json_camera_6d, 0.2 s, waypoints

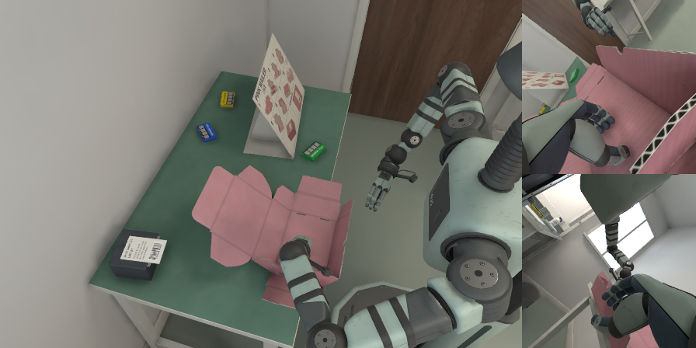R 366 104 1224, -35 92 18, -39 3 -92, 26, tips 13 20 104, 18 59 105, 3 59 105, -10 59 103. L 125 254 1144, -2 68 73, -28 70 -66, 38, tips 13 -13 104, 18 -64 105, 4 -64 105, -10 -66 102. Base. Camera 1830, 0 -65 -76
{"right": {"position": [0.366, 0.104, 1.224], "rotation": [0.852, 0.393, -0.345, -0.389, 0.035, -0.921], "gripper": 0.026, "thumb": [0.013, 0.020, 0.104], "index": [0.018, 0.059, 0.105], "middle": [0.003, 0.059, 0.105], "ring": [-0.010, 0.059, 0.103]}, "left": {"position": [0.125, 0.254, 1.144], "rotation": [0.958, 0.219, -0.183, -0.285, 0.696, -0.659], "gripper": 0.038, "thumb": [0.013, -0.013, 0.104], "index": [0.018, -0.064, 0.105], "middle": [0.004, -0.064, 0.105], "ring": [-0.010, -0.066, 0.102]}, "base": [0.000, 0.000, 0.000]}

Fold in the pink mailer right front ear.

{"right": {"position": [0.365, 0.105, 1.224], "rotation": [0.852, 0.393, -0.346, -0.390, 0.035, -0.920], "gripper": 0.027, "thumb": [0.013, 0.020, 0.104], "index": [0.017, 0.059, 0.106], "middle": [0.003, 0.058, 0.105], "ring": [-0.010, 0.059, 0.102]}, "left": {"position": [0.125, 0.260, 1.148], "rotation": [0.959, 0.215, -0.183, -0.282, 0.684, -0.673], "gripper": 0.043, "thumb": [0.013, -0.013, 0.104], "index": [0.017, -0.070, 0.106], "middle": [0.003, -0.069, 0.107], "ring": [-0.010, -0.066, 0.102]}, "base": [0.000, 0.000, 0.000]}
